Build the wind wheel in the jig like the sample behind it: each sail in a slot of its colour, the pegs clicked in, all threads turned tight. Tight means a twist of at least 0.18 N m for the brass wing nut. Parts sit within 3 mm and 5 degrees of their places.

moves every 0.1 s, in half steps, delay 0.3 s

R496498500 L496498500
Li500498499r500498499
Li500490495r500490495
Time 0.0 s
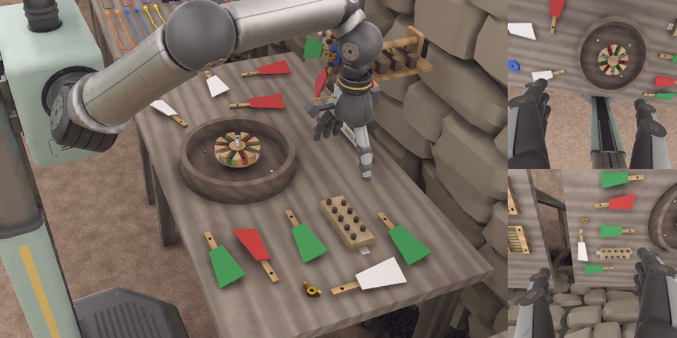C539 R546670473500600500458500591126t500425645i523574647m500574647r477574647e480590435 L471671592501600500542499409126t500576645i523426647m500426647r477426647e402584625

Li500486493r500486493
L498500502i500481489r500481489
Li500485491r500485491
Li500488492r500488492
Li500491493r500491493
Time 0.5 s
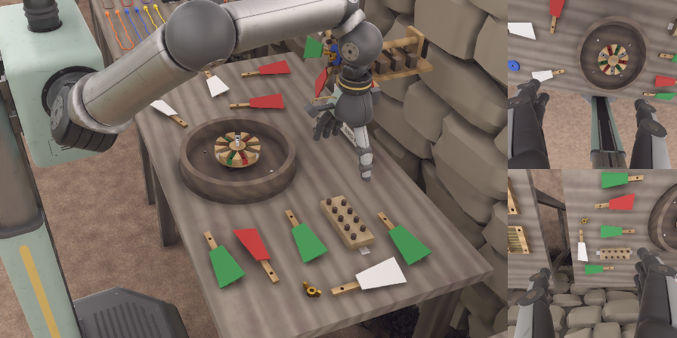C539 R545670473499600500458500591126t500425645i523574647m500574647r477574647e480590435 L471671592501600500542500409126t500576645i523415641m500426647r477415641e402584625

hold
hold
Ri500503499r500503499
Ri500511495r500511495
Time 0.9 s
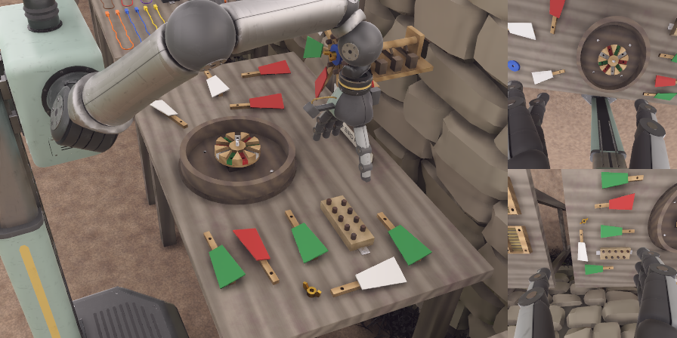C539 R545670473499600500458500591126t500425645i523574647m500574647r477574647e480590435 L471671592500600500542500409126t500576645i523399630m500426647r477399630e403584625

Ri500520489r500520489
Ri500519489r500519489
Ri500516489r500516489
Ri500511491r500511491
Ri500507494r500507494
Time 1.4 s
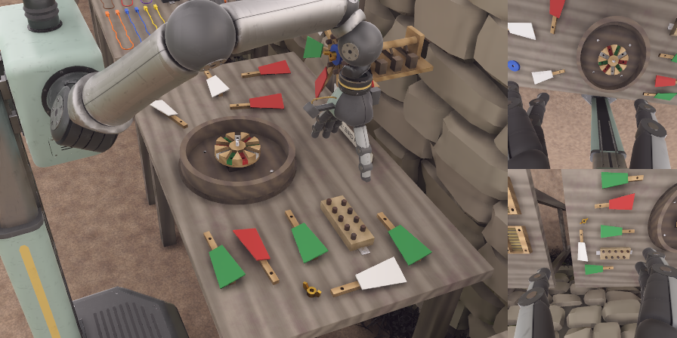C539 R545670473499600500458500591126t500425645i523588640m500574647r477588640e480590435 L471671592500600500542500409126t500576645i523398629m500426647r477398629e403584625

hold
hold
B504497504
B515490514
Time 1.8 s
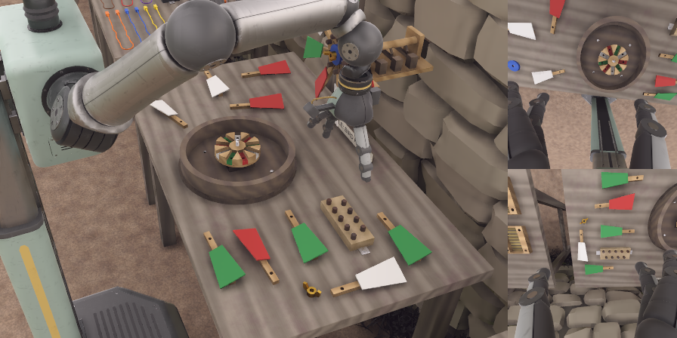C539 R545670473499600500458500591126t500424645i523601630m500574647r477601630e480590435 L471671592500600500542500409126t500576645i523398629m500426647r477398629e403584625

B527482526
B535477533
B534478532
B527483525
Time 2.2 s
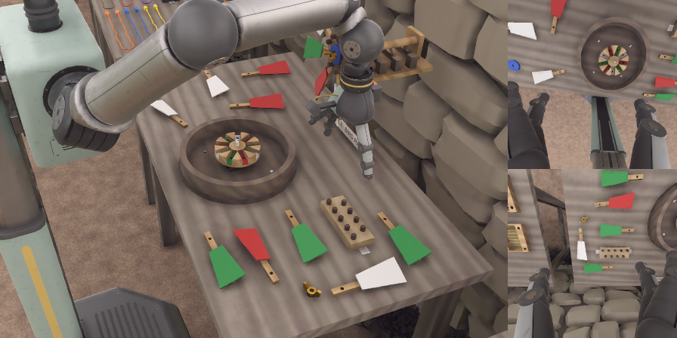C539 R547669475500600500456500590126t500424645i523602629m500574647r477602629e485590436 L471671593501600500543499410126t500576645i523398629m500426647r477398629e404584625

B513492513
R476484500
L476492498
hold
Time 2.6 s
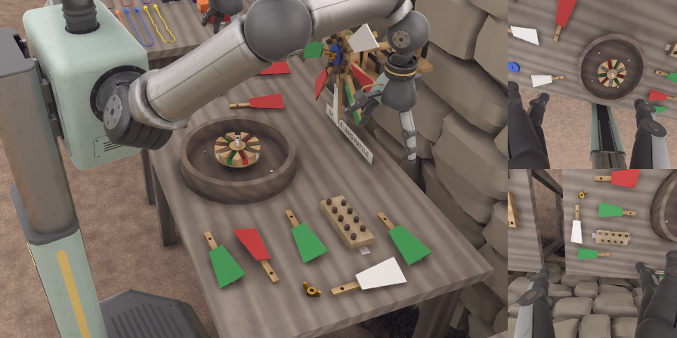C539 R572671489498600500448499585126t500424645i523602629m500574647r477602629e509589444 L485672600499600500552500414126t500576645i523398629m500426647r477398629e410584624

hold
hold
hold
hold
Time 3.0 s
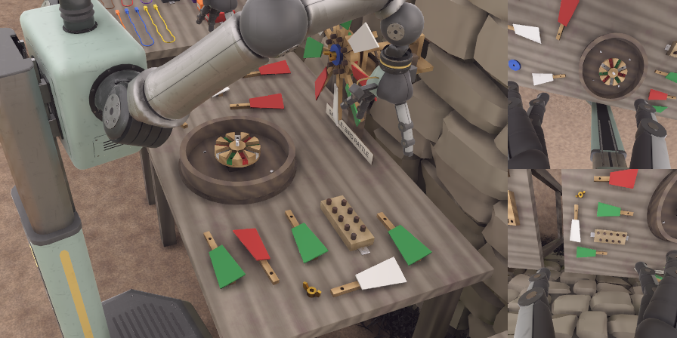C539 R566668490500600500447500585126t500424645i523602629m500574647r477602629e508589444 L479670600501600500552499414126t500576645i523398629m500426647r477398629e408584625

hold
hold
Rt500501500m500499500 L482514510500486500500t500499500m500501500
Rt500504500m500496500 L472538521500468500500t500496500m500505500
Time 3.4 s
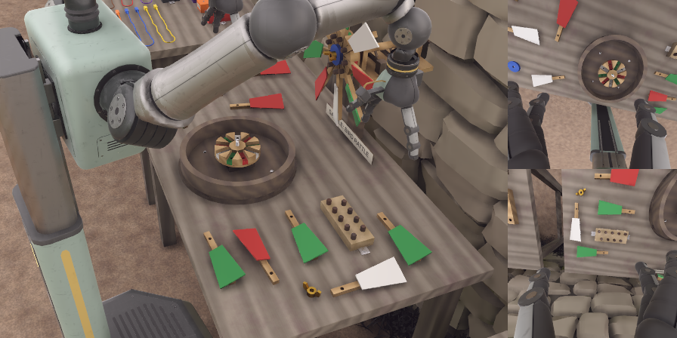C539 R570670490499600500448500585126t500424645i523602629m500574647r477602629e509589444 L482671600500600500552500414126t500576645i523398629m500426647r477398629e409584624

Rt500508500m500493500 L455568533502450502500t500492500m500508500
Rt500510500m500491500 L439590541502438502500t500490500m500509500
Rt500510500m500490500 L431604543502432500500t500489500m500510500e471560557
Rt500509499m500489499 L431604543502430500500t500491500m500510500e471560551
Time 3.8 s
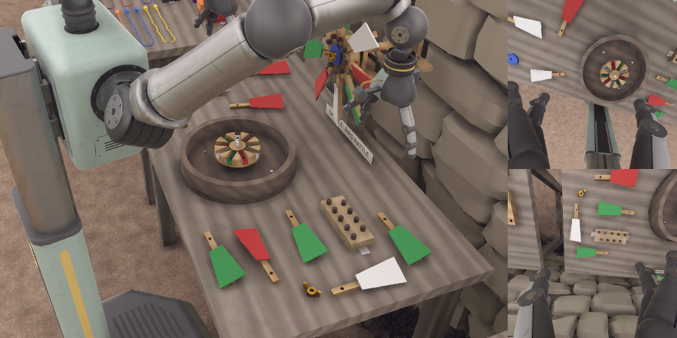C539 R569670489499600500448500585126t500426645i523602629m500572647r477602629e509590445 L478675602501600500561500421126t500574645i523398629m500428647r477398629e408587628

Rt500507499m500490499 L433604541502430500500t500493500m500511500e471564549
Rt500506500m500490500 L433606541500430502500t500494500m500511500e469582553
Rt500506500m500490500 L435606541500432502500t500494499m500511500e463592551
Rt500507500m500489500 L435608543500430502500t500493499m500511500e457592543
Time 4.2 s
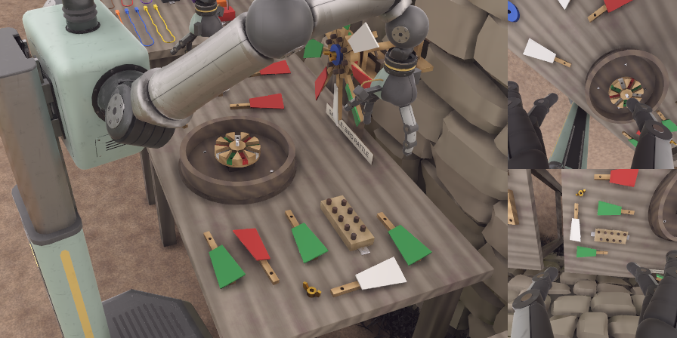C539 R569669490499600500448500585100t500439645i523602629m500557647r477602629e508589445 L463700612499600501594501467101t500561646i523398629m500442647r477398629e399603642

Rt500508500m500488500 L433604541502432502500t500493499m500511500e449596537
Rt500509500m500488500 L433602541502432502500t500492500m500511500e443600529
Rt500509500m500488500 L435602539500432502500t500491500m500512500e440596519
Rt500509500m500489500 L443594537500440500500t500491500m500512500e440586509
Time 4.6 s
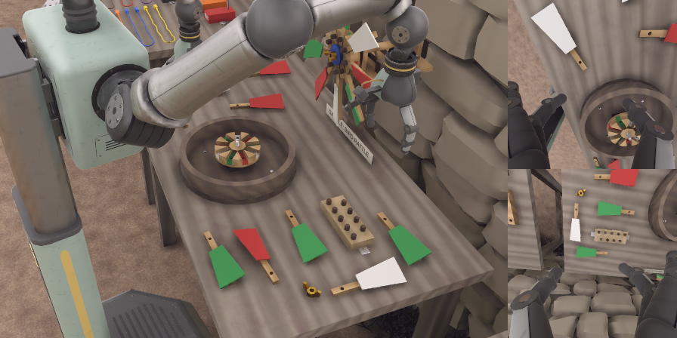C539 R569670490499600500448500585084t500445645i523602629m500546646r477602629e509590445 L451721620498600499599502513083t500555645i523398629m500454647r477398629e392618650

Rt500509500m500489500 L457576527502456500500t500491500m500512500e458566503
Rt500509500m500488500 L476552514502476500500t500491500m500512500e480538502
Rt500509500m500495500 L490526504500490500500t500491500m500506500e496520500
Rt500510500m500495500 Lt500489500m500505500
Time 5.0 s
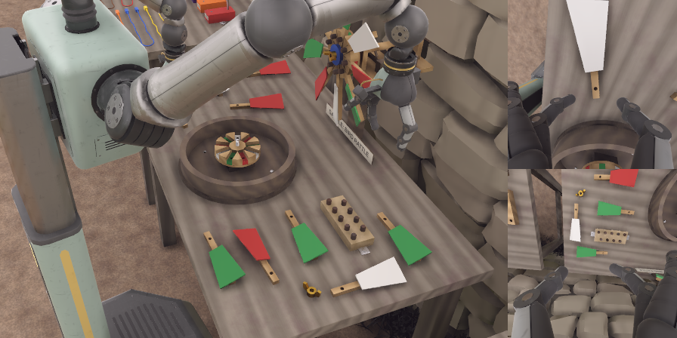C539 R569669490500600500448500585057t500455645i523602629m500531647r477602629e509590445 L436745630497600497578504562057t500545645i523398629m500470647r477398629e376642655

Rt500511500m500497500 Lt500488500
Rt500512500 Lt500488500
Rt500506500 Lt500497499m500505498
Rt500509497i500498502m500486495r500498502 Lt500487496i500504503m500520492r500504503
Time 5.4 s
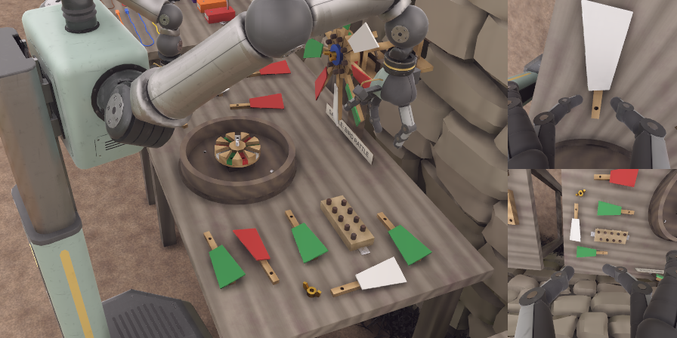C539 R569670490499600500448500585041t500464645i523602629m500523647r477602629e509590445 L435751632497600497573504568040t500536645i523398629m500478647r477398629e375645655

Rt500502499i500501500m500499500r500501500 Lt500497500i500499500m500499500r500499500
Rt500504500m500503501 Lt500497501
Rt500509498i500498502m500492497r500498502 Lt500500501
Rt500500501i500499500m500503501r500499500
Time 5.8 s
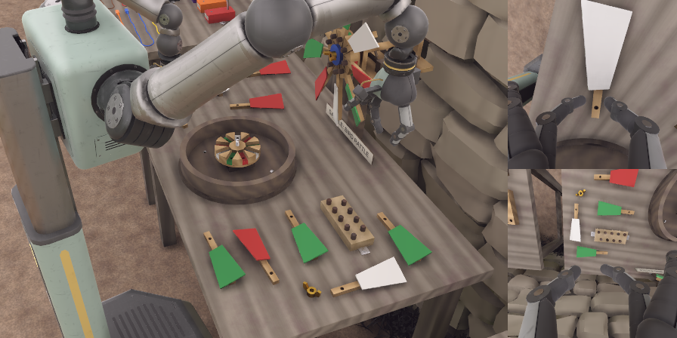C539 R569670490500600500448500585025t500474645i523602629m500517646r477602629e509590445 L435751631497600497573504568021t500525644i523399630m500486644r477399630e375645655

Rt500500501i500501499m500502500r500501499 Lt500499500
Ri500503497m500507502r500503497
hold
hold
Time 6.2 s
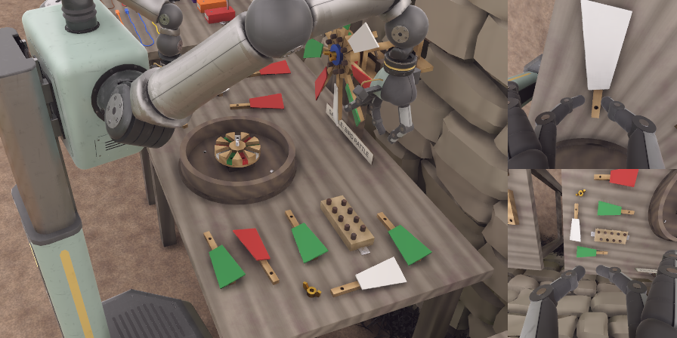C539 R569670490499600500448500585017t500479644i523600632m500515645r477600632e509590445 L435750631497600497573504568025t500523645i523398629m500480646r477398629e375645655

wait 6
R498498496
hold
hold
hold
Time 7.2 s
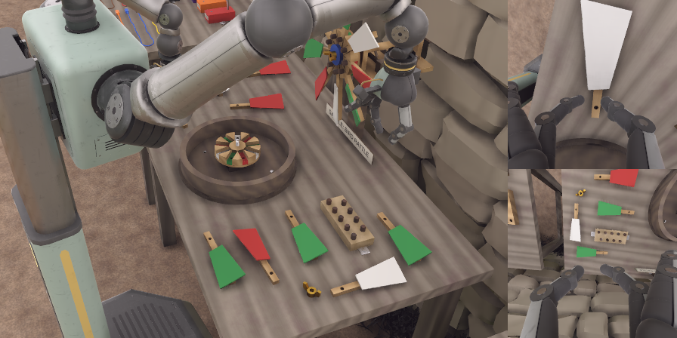C539 R569670490499600500448500585023t500478645i523600631m500519646r477600631e509590445 L435750631497600497573504568024t500522645i523398629m500480646r477398629e375645655

L504516502
L506532506t500499500m500501500
L504532506t500496500m500505500
L502524502t500496500
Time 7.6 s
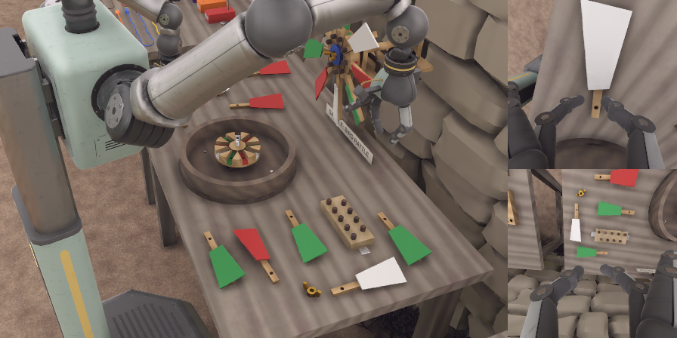C539 R569669490500600500448500585023t500478645i523600631m500519646r477600631e508590445 L435751632497600497573504568024t500522645i523398629m500480646r477398629e375645655

L498514498t500496500m500505500
R496498498 Lt500496500m500505500
Lt500496500m500505500
Lt500501500m500501499
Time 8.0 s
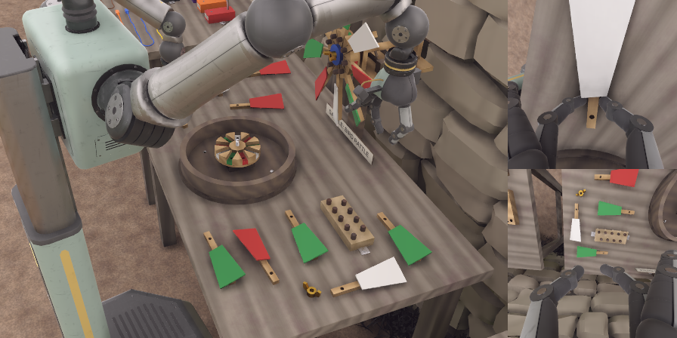C539 R569670490499600500448500585023t500478645i523600631m500519646r477600631e509590445 L436757633497600497573504568017t500518644i523398629m500484647r477398629e379647655

Lt500489495i500503503m500518491r500503503
Lt500477489i500505505m500534480r500505505
Lt500469483i500506505m500542470r500506505
L496496498t500470483i500506505r500506505
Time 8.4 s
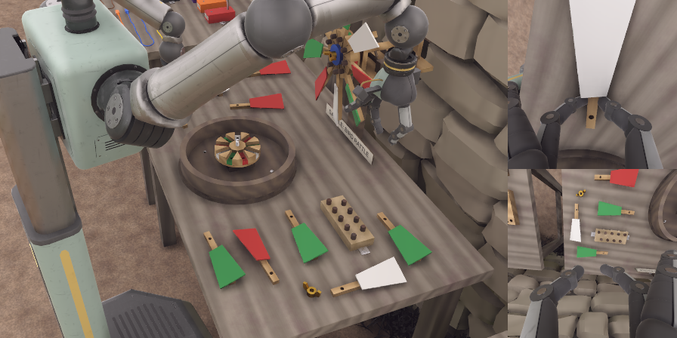C539 R569669490500600500448500585023t500478645i523600631m500519646r477600631e508590445 L436757633497600497573504568012t500517644i523398629m500488646r477398629e378647655

L496478498i500508506r500508506
L498456500r500505504
L500446500502498500500i500503502r500503502
L500452498
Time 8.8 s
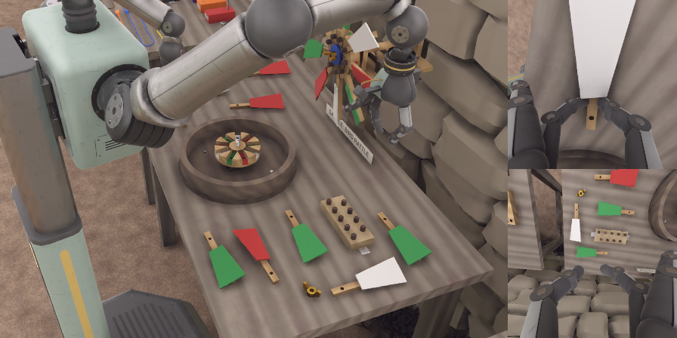C539 R569669490499600500448500585023t500478645i523600631m500519646r477600631e508590445 L436756633497600497573504568009t500515644i523407637m500489645r477407637e378647655

L500470498500500500500
Li500499499r500502501
hold
Lr500503502
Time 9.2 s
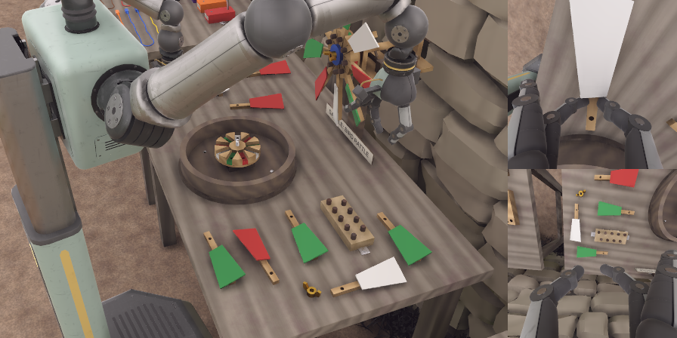C539 R569669490499600500448500585023t500478645i523600631m500519646r477600631e508589445 L436746633498600498573503568009t500515643i523413641m500489645r477411640e375644655

L498494498r500504502
L500472496
L508448492500504500500
L533434475500514500500r500503501
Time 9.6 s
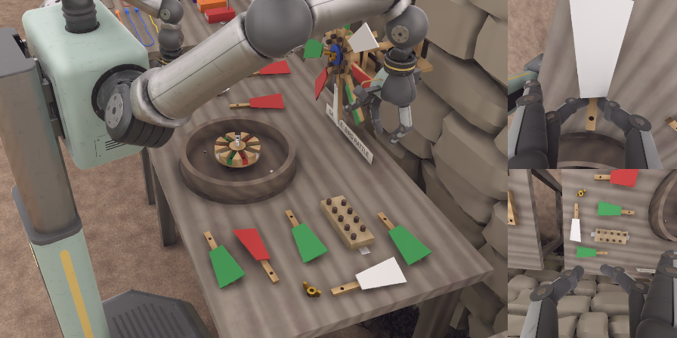C539 R569669490499600500448500585023t500478645i523600631m500519646r477600631e508589445 L436746633497600497573504568009t500515643i523416643m500489645r477414642e375644655

L559436457502524502500e584454502
L581456442502532502500r500503502e622444494
L593482434502536504500r500504502e642454485
L597496430502538502500
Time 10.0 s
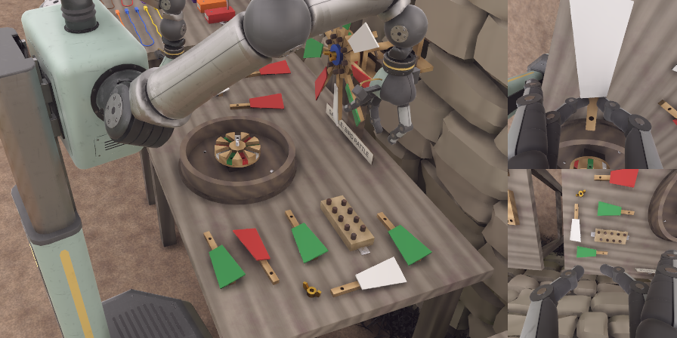C539 R568669490500600500448500585023t500478645i523600631m500519646r477600631e508589445 L443734627497600498580504560009t500515643i523416643m500489645r477419644e382638655

L595502428502540502500r500501500
L595502428502540500500r500501500
L595502428502540500500
L591504432502538500500e611494438
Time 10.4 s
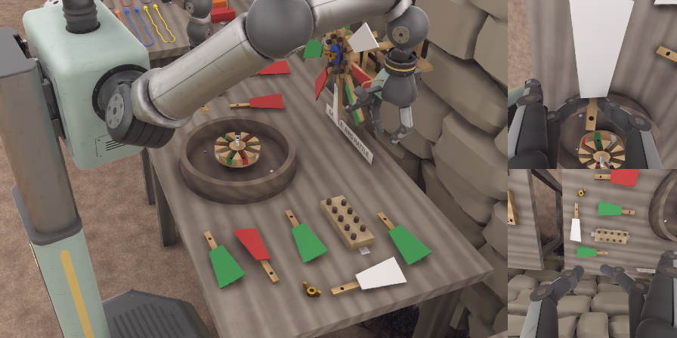C539 R569670490499600500448500585023t500478645i523600631m500519646r477600631e508590445 L461732615495600501592505539009t500515643i523416643m500489645r477422645e405631652

L581506440500532500500e593496438
L555512459500522500500
L528518477500514498500
L510512494
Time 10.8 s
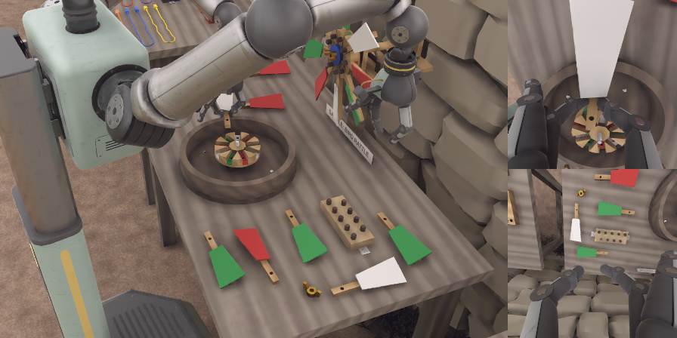C539 R569670489499600500448500585023t500478645i523600631m500519646r477600631e508590444 L484733598494600504599506509009t500515643i523416643m500489645r477423645e436630637

hold
L496498502
hold
hold
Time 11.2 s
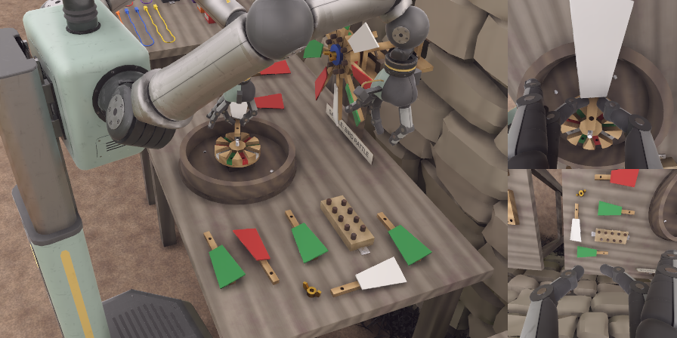C539 R569670489499600500448500585023t500478645i523600631m500519646r477600631e508590444 L488736595495600504600505502009t500515643i523416643m500489645r477423645e441631634

hold
hold
L496498502
hold
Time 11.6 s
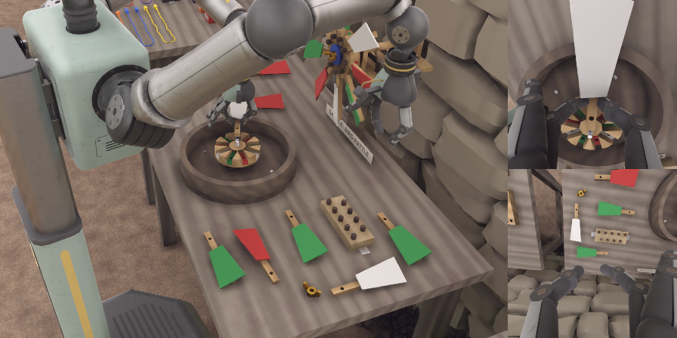C539 R569670489499600500448500585023t500478645i523600631m500519646r477600631e508590444 L488736595495600504600505502009t500515643i523416643m500489645r477423645e441631634

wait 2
L498508504
L496518506
L496522504
L498520502t500478488i500496498m500533480
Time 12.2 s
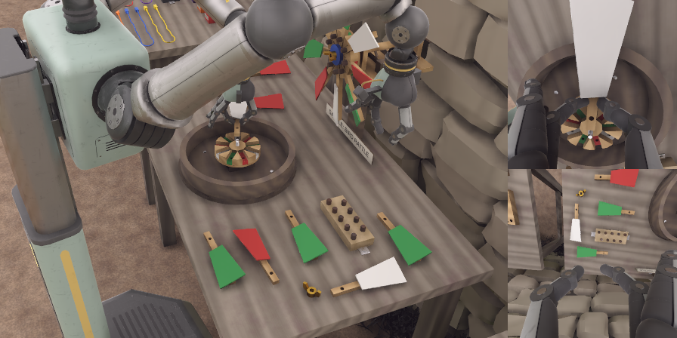C539 R569670489499600500448500585023t500478645i523600631m500519646r477600631e508590444 L488736595495600504600505502009t500515643i523416643m500489645r477423645e441632634

L498516498t500492497i500499499m500512495
L498514496t500501500i500501500m500500501
Lm500500499
Lt500501500m500500499
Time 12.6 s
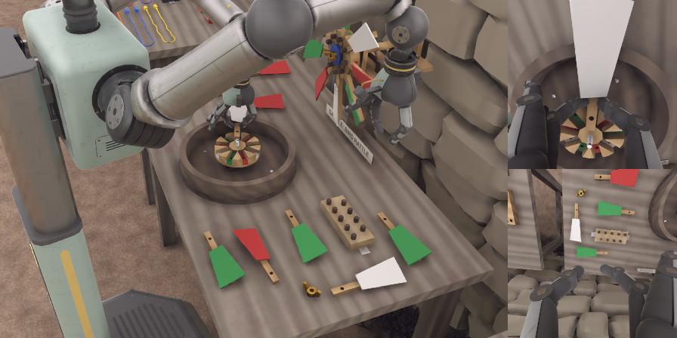C539 R569670489499600500448500585023t500478645i523600631m500519646r477600631e508590444 L488741596495600504600505503009t500515643i523415642m500488645r477423645e442635634

Li500498500
Lt500503500i500496498m500497500r500495498
Lt500504500m500496500
hold
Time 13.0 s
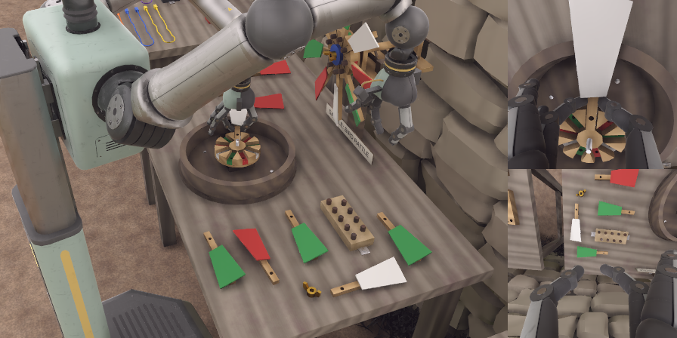C539 R569670489499600500448500585023t500478645i523600631m500519646r477600631e508590444 L488742595495600504600505503014t500517644i523417643m500486646r477423645e442635634

Li500493495m500497500r500490494
Lt500501501i500490493r500487492
L496494500i500490493r500487491
L496466502i500491493m500499501r500488491
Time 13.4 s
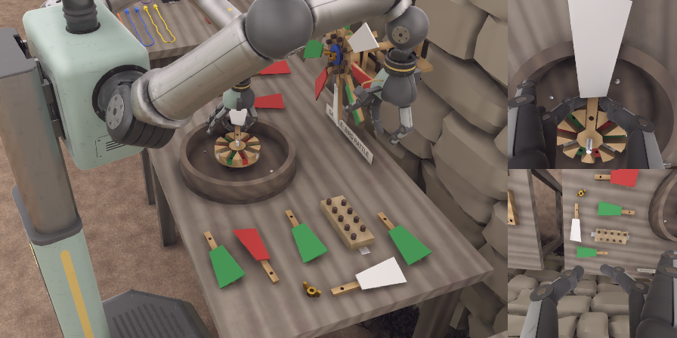C539 R569670489499600500448500585023t500478645i523600631m500519646r477600631e508590444 L488742595495600504600505503021t500521644i523413641m500482646r477418643e442635634

L498440508498494498500r500491493
L501440540498464498500i500496496e470462515
L502454578498434500500i500497497e460462521
L504466598498420500500e457480525
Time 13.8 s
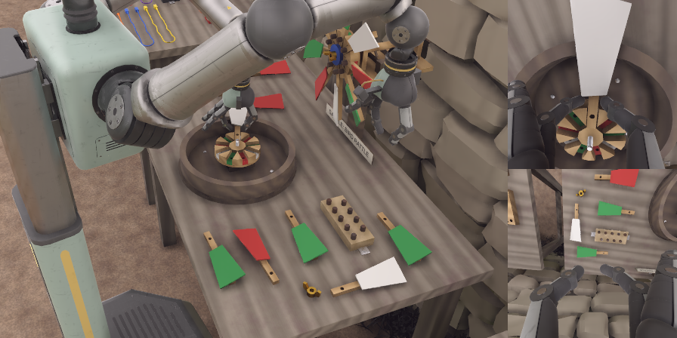C539 R569670489499600500448500585023t500478645i523600631m500519646r477600631e508590444 L488737596495600504600505503024t500521645i523401633m500480646r477402633e440632635

L506472600498418498500i500496496r500499499e457498527
L506472598500418498500
L504470598500418498500
L504470596500418498500e474488511
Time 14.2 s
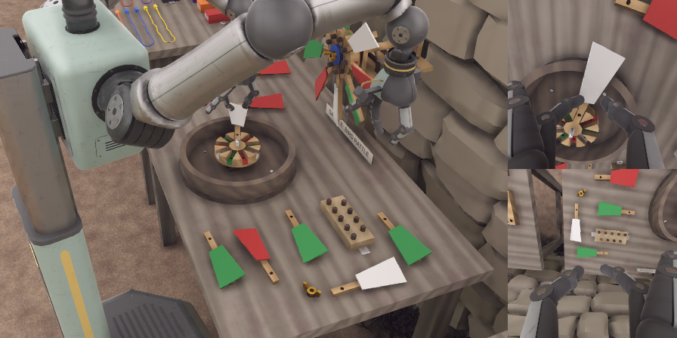C539 R569670489499600500448500585023t500478645i523600631m500519646r477600631e508590444 L489728612495600500587505549024t500521645i523401632m500480647r477398630e430627641

L504474598502418498500e482486506
L506484596502418498500e490502506
L502506590500422498500
L503550572502440498500
